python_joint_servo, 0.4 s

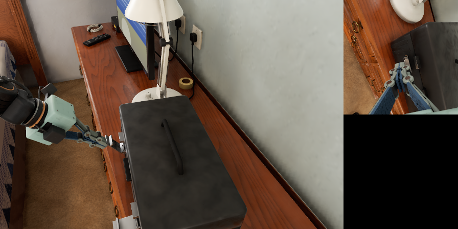R joints -95 72 -29 61 -17 42 12, 310 657 900, 63 10 -77, 77 -8 63, 0. Torso joints 438. Camera 297 124 1421, 29 71 -64, 93 -37 2
arm.servo_j([-1.657, 1.260, -0.508, 1.064, -0.297, 0.731, 0.213])
arm.gripper.move(0.000)
torso.move(0.438)

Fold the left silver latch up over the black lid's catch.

arm.servo_j([-1.588, 1.213, -0.465, 1.058, -0.281, 0.740, 0.133])
